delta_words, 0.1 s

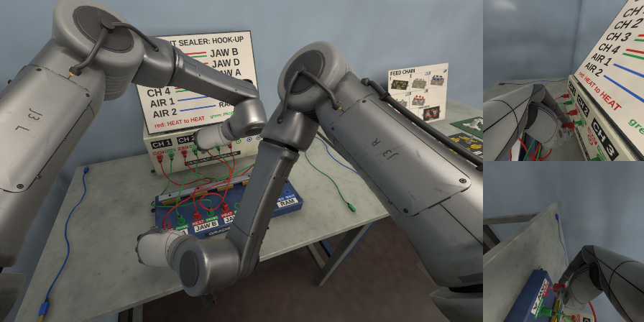R -191 483 253, -15 66 74, -98 -4 -17, 1, tips 16 38 134, 18 61 135, 7 48 68, -11 47 60. L -122 415 558, -21 78 59, 94 -1 34, 1, tips 16 -37 134, 18 -61 135, 7 -49 68, -11 -47 60. Base. Head 0 41. Camera 585, 0 66 75, 100 0 0

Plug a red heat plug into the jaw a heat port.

R left 16 down 11 away 24 tipaway 3 cw 1 tipright 1 close 1t504538481i508462477m500499500r500499500 L right 2 down 40 away 14 cw 1 close 1t505463482i508537477m500500499r500500500 B500500500
